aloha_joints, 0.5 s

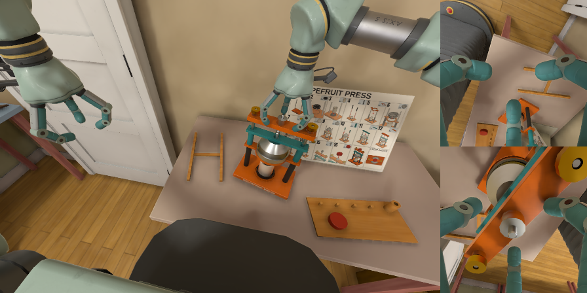R joints 108 21 -93 85 -113 116 35, 525 -77 290, 1 0 -100, -99 16 -1, 74, tips 0 -46 146, 39 22 146, -39 23 146. L joints 131 73 -99 121 -117 139 49, 333 372 339, 1 0 -100, 64 77 0, 50, tips 0 33 133, 28 -16 134, -28 -16 134. Torso joints 326. Base. Camera 104 18 600, 67 13 -73, 20 -98 0
[2.282, 1.274, -1.728, 2.119, -2.049, 2.432, 0.853, 0.35, 0.000, 0.033, 0.133, 0.028, -0.016, 0.134, -0.028, -0.016, 0.134, 1.879, 0.358, -1.615, 1.488, -1.977, 2.033, 0.618, 0.52, 0.000, -0.046, 0.146, 0.039, 0.022, 0.146, -0.039, 0.023, 0.146, 0.326, 0.000, 0.000, 0.000]

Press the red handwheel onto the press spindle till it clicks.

[2.282, 1.274, -1.728, 2.120, -2.049, 2.432, 0.854, 0.35, 0.000, 0.033, 0.133, 0.029, -0.016, 0.134, -0.028, -0.016, 0.134, 1.958, 0.388, -1.621, 1.485, -1.942, 2.091, 0.551, 0.54, 0.000, -0.047, 0.146, 0.040, 0.023, 0.146, -0.040, 0.024, 0.146, 0.326, 0.000, 0.000, 0.000]
